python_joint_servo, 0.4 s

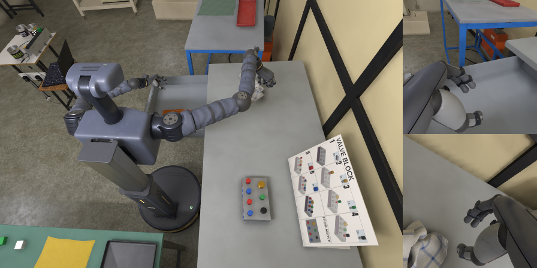R joints 84 64 -82 60 49 -96 95, 529 -663 990, 0 0 -100, -21 -98 0, 37, tips 15 21 124, 24 73 125, 6 73 125, -10 40 66, -21 39 60. L joints 57 35 -74 97 37 -36 83, 598 -1 902, 5 -67 -74, -100 3 -9, 40, tips 14 -19 124, 24 -74 126, 6 -75 125, -10 -40 66, -22 -39 60. Torso joints 691. Base. Camera -394 -473 1919, 51 14 -85, 11 -99 -10
right.servo_j([1.471, 1.125, -1.427, 1.051, 0.863, -1.675, 1.664])
right.gripper.move(0.037)
right.move_thumb(0.015, 0.021, 0.124)
right.move_index(0.024, 0.073, 0.125)
right.move_middle(0.006, 0.073, 0.125)
right.move_ring(-0.010, 0.040, 0.066)
right.move_little(-0.021, 0.039, 0.060)
left.servo_j([0.990, 0.609, -1.291, 1.694, 0.646, -0.627, 1.455])
left.gripper.move(0.040)
left.move_thumb(0.014, -0.019, 0.124)
left.move_index(0.024, -0.074, 0.126)
left.move_middle(0.006, -0.075, 0.125)
left.move_ring(-0.010, -0.040, 0.066)
left.move_little(-0.022, -0.039, 0.060)
torso.move(0.691)
base.move(0.000, 0.000, 0.000)

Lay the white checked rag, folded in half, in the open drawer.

right.servo_j([1.366, 1.180, -1.477, 1.151, 0.889, -1.548, 1.904])
right.gripper.move(0.027)
right.move_thumb(0.016, 0.026, 0.123)
right.move_index(0.024, 0.070, 0.125)
right.move_middle(0.006, 0.071, 0.125)
right.move_ring(-0.010, 0.040, 0.065)
right.move_little(-0.021, 0.039, 0.059)
left.servo_j([1.003, 0.611, -1.311, 1.693, 0.639, -0.619, 1.474])
left.move_thumb(0.015, -0.019, 0.124)
left.move_ring(-0.010, -0.041, 0.066)
left.move_little(-0.021, -0.039, 0.059)
